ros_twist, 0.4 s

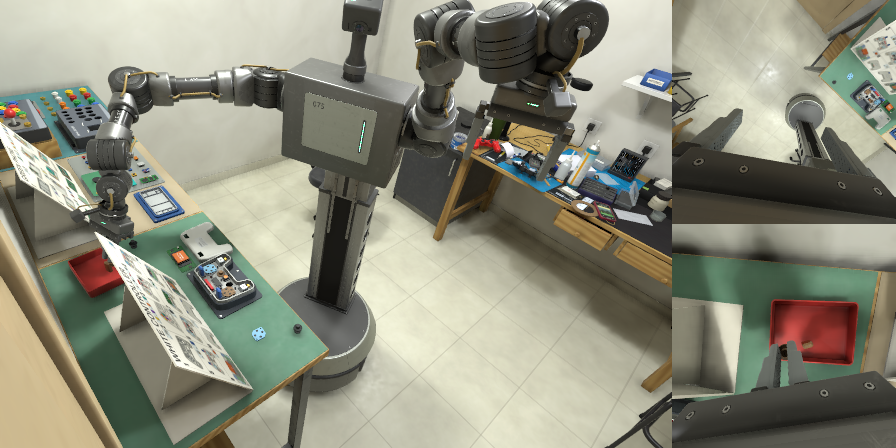R 603 -444 92, 33 -4 -94, -12 -99 0, 11. L 482 412 617, 0 0 -100, 0 -100 0, 110. Camera 1126 328 914, -74 -21 -63, -37 92 12

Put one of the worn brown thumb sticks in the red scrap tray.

right_twist: {linear: {x: 0.006, y: -0.006, z: -0.024}, angular: {x: -0.01, y: 0.01, z: 0.00}}
right_gripper: {position: 0.008}
left_twist: {linear: {x: 0.000, y: 0.000, z: 0.000}, angular: {x: 0.00, y: 0.00, z: 0.00}}
left_gripper: {position: 0.110}
